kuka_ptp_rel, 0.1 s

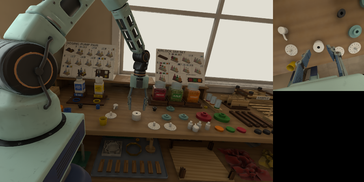R joints 24 39 -14 105 13 38 -46, 426 -283 941, -1 -1 -100, 0 -100 1, 69. Torso joints 444. Base. Camera -259 -239 1289, 94 -5 -35, -2 -100 8

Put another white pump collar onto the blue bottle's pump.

PTP_REL {A1 0.01, A2 1.55, A3 0.02, A4 -0.20, A5 0.91, A6 -1.24, A7 -0.69}
